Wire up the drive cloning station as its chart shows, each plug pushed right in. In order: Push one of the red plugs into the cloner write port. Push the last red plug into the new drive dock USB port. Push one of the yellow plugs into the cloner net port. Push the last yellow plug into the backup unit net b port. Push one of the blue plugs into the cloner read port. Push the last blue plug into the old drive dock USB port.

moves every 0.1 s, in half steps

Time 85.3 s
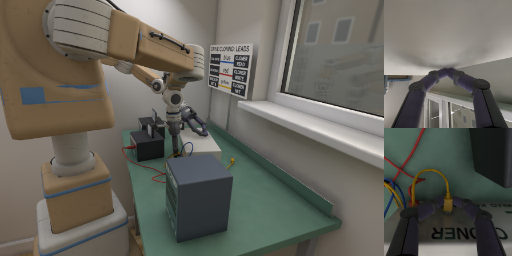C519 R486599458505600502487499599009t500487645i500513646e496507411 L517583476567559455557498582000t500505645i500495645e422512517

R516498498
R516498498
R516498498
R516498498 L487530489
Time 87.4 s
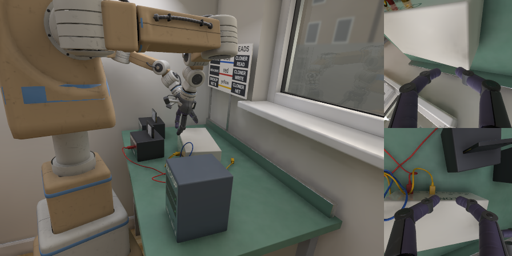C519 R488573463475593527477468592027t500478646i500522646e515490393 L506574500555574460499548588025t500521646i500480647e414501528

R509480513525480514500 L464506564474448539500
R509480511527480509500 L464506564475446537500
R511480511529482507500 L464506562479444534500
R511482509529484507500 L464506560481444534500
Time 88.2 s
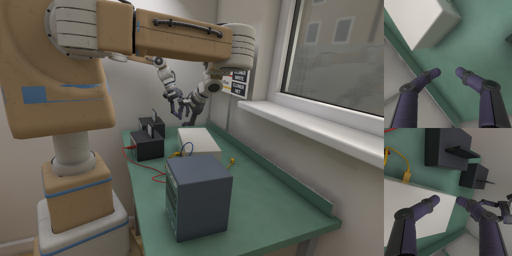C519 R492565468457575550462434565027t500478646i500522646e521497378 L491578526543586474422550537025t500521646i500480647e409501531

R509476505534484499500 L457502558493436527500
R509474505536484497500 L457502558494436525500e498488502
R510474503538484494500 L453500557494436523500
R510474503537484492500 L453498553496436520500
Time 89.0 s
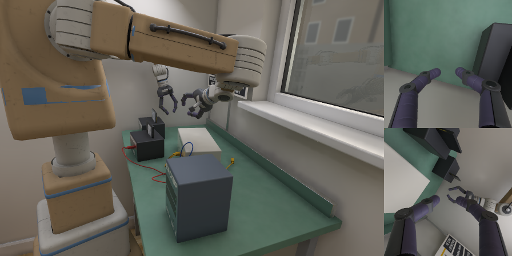C519 R497553472448546572443418512027t500478646i500522646e523503366 L471579552526597500420521444025t500521646i500480647e404499535

R506482497523494492500 L466492523497450508500
R504484498518496494500 L471492517499458508500
R504486498514496495500 L475494512499466506500
R502490498512498495500 L481492510500474504500
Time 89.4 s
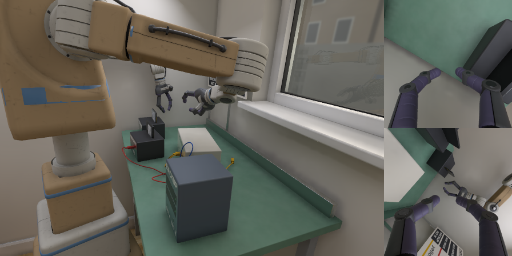C519 R498550472447539576439421498027t500478646i500522646e523505363 L465577557520598505441516421025t500521646i500480647e402499535

R500492498510498495500 L483494508500478504500
R500492498508498497500 L486494503500482504500
R500492498506498497500 L490494501500486502500
R500494498 L492494501500488502500
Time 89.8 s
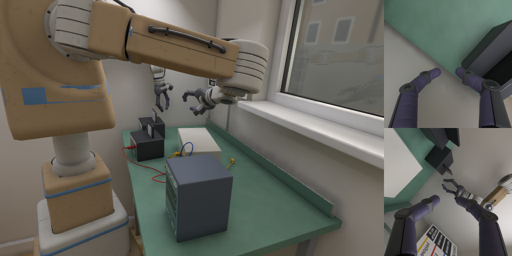C519 R499549472447536577437423493027t500478646i500522646e523505363 L463577559517598508452515413025t500521646i500480647e402498536

L494496501
R500496498
hold
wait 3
L496496496
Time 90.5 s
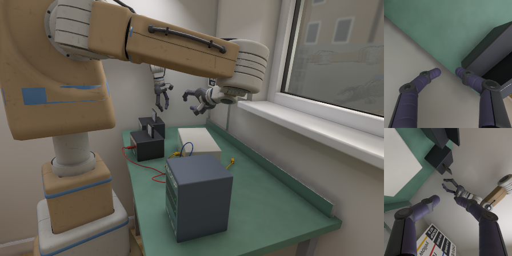C519 R499549472447536577437423492027t500478646i500522646e523505363 L462577559516598508455515412025t500521646i500480647e402498535

L495496494
hold
hold
hold
B500500498
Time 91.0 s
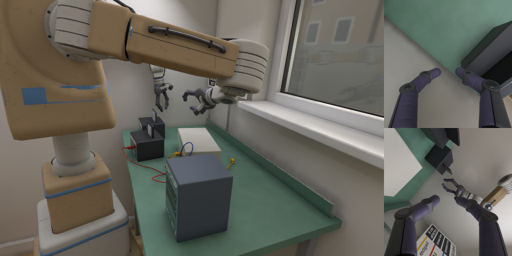C519 R499549472447536577437423492027t500478646i500522646e523505363 L462577559516598508455515412025t500521646i500480647e402498536

B499501492
B499501483
B498502473
B497502464
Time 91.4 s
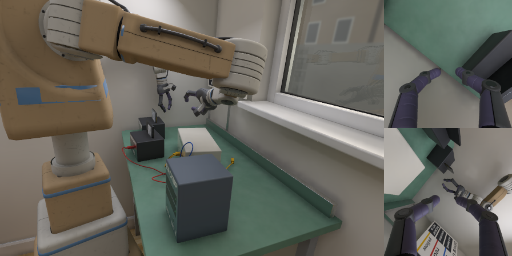C519 R500549469450536579436423495027t500478646i500522646e520505357 L466577557516598508452515414025t500521646i500480647e407498536

B497503454
B497504447
B496504439
B495504434
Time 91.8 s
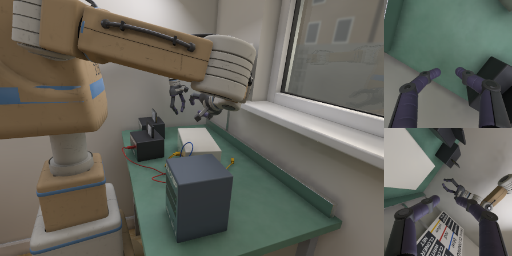C519 R507549453464536586436423505027t500478646i500522646e508505341 L488577545517598505438514423025t500521646i500480647e425498534

B495505429
B495506424
B494506420
B494506419
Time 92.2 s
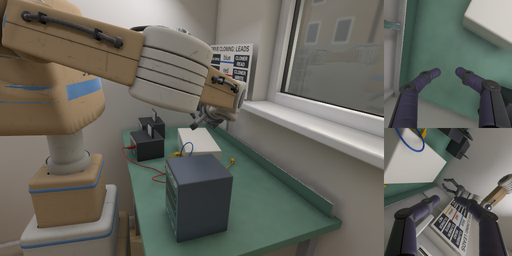C519 R511549430484536592439423519027t500478646i500522646e488505321 L513577525518598501423514438025t500521646i500480647e448498528

B494506416
B495505419
B495506418
B494506420
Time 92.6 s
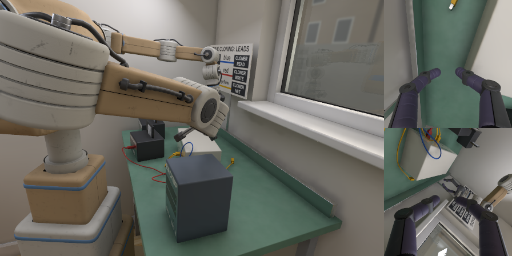C519 R509549404507536593446423533027t500478646i500522646e460505304 L535577496517598497410514459025t500521646i500480647e473498515

B494505425
B495505429
B496505435
B496504440
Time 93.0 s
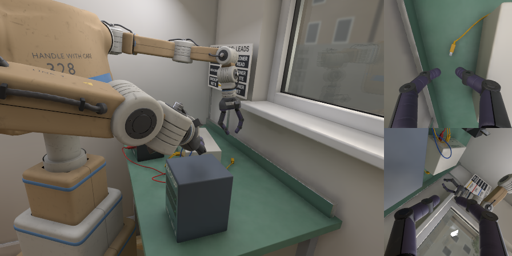C519 R503549386524536590453423543027t500478646i500522646e433505296 L546576470516598493404514477025t500521646i500480647e491498499

B496503450
B497503457
B498503465
B498502474
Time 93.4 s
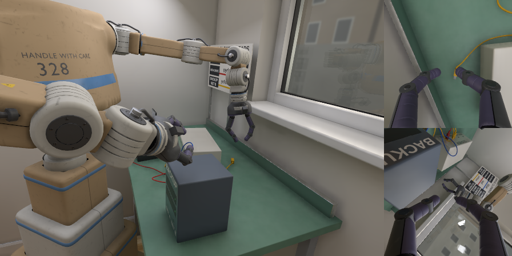C519 R497549372537536586460423549027t500478646i500522646e416505294 L551576450515598491401515491025t500521646i500480647e500498487

B499501484
hold
hold
hold
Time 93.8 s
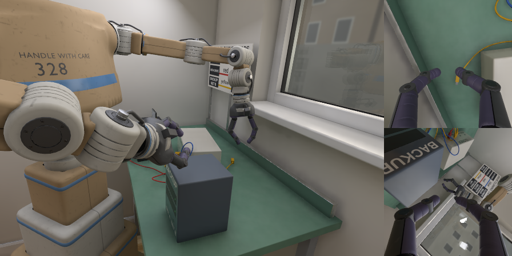C519 R495549369541536584462423551027t500478646i500522646e413505293 L552577444515598491401514495025t500521646i500480647e502498484

hold
L497504514494498503500
L497514530488498505500
L496522547484496506500
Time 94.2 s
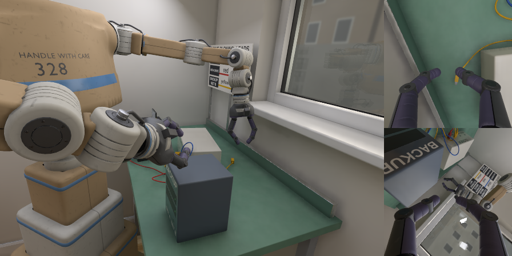C519 R495549369540536584462423551027t500478646i500522646e413505293 L552578447513598487401512494025t500521646i500480647e501500488

L495524555480494506500
L490528565479494508500
L485532576481492508500
L481536576483490508500
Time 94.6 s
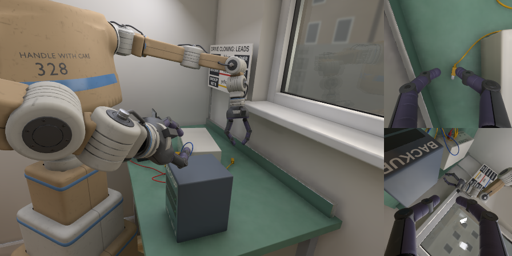C519 R495549369540536584462423551027t500478646i500522646e413505293 L551585461509596474401506487025t500521646i500480647e498504502

L480534564485492507500
L482534544490494505500
L486532523494494503500
L491528507
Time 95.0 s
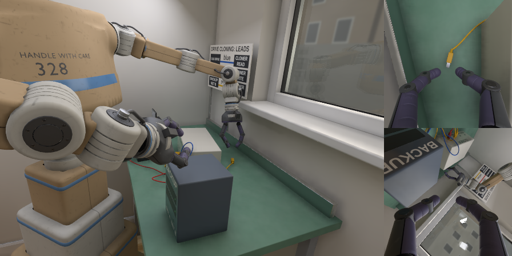C519 R495549369540536584462423551027t500478646i500522646e413505293 L548593471506594467402500482025t500521646i500480647e494509508

L494522497
L495518492
L497514492
L497506494
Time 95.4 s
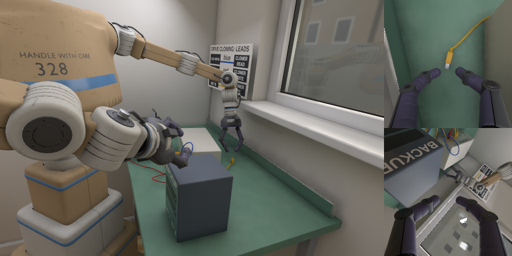C519 R495549369540536584462423551027t500478646i500522646e413505293 L548598470507594466402500481025t500521646i500480647e494511506

hold
hold
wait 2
R496498498 L498496496
hold
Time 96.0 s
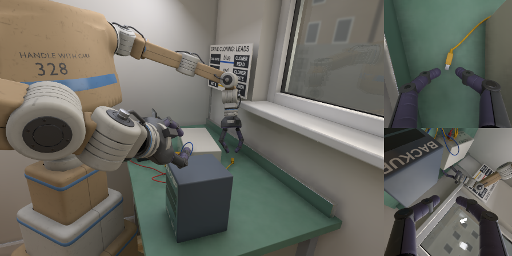C519 R495549369540536584462423551027t500478646i500522646e413505293 L548598469507594466402500481025t500521646i500480647e494511506

hold
R496496498
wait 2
L495508490500504500500
L496522482500508500500
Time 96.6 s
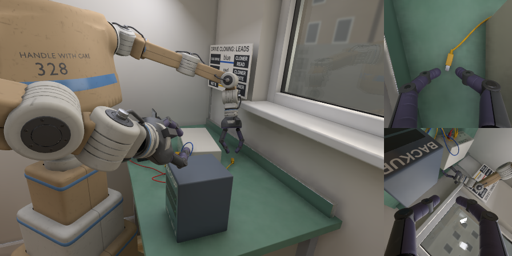C519 R495549369540536584462423551027t500478646i500522646e413505293 L548599469507594466402500482025t500521646i500480647e495512504

R498498498 L498528480
L499524486500504500500
L497518490
L497514492
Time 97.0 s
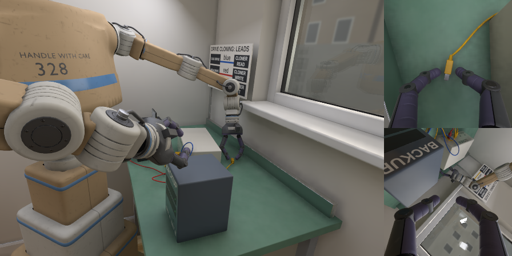C519 R495549369540536584462423551027t500478646i500522646e413505293 L548605466504594466401499486025t500521646i500480647e496515496

L496506496
hold
hold
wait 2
L494496499
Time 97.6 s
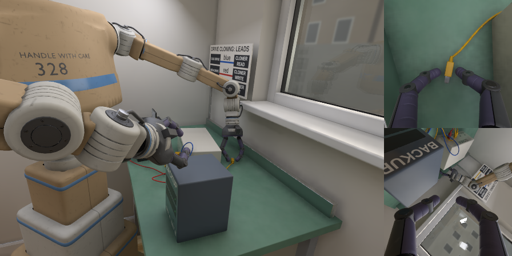C519 R495549369540536584462423551027t500478646i500522646e413505293 L548607465505594466401500486025t500521646i500480647e496515495

L492496499
hold
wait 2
Lt500495500i500505500
hold
